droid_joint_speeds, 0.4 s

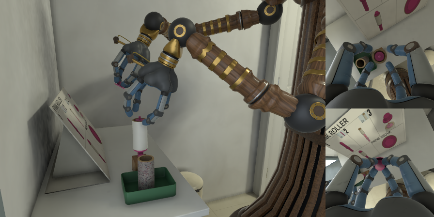R joints 24 77 -88 93 53 -72 -142, 829 43 297, 49 18 -86, -70 -51 -50, 23, tips 0 -21 178, 22 0 177, 0 22 178, -21 0 177. L joints 44 28 -49 112 25 -100 139, 739 258 215, 44 -11 -89, 45 -83 33, 60, tips 0 40 179, 40 0 179, 0 -40 178, -40 1 179. Torso joints 501. Camera 698 944 394, -4 -97 -23, -100 4 0

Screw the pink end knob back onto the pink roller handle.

[-0.29, 0.07, 0.03, -0.22, 0.23, -0.16, -0.10, 0.96, 0.000, 0.000, 0.000, 0.000, 0.000, 0.000, 0.000, 0.000, 0.000, 0.000, 0.000, 0.000, 0.13, 0.07, 0.08, 0.36, 0.01, -0.43, 0.17, 0.60, 0.000, 0.008, 0.000, 0.006, 0.000, 0.000, 0.000, -0.007, 0.000, -0.006, -0.001, 0.000, -0.001]
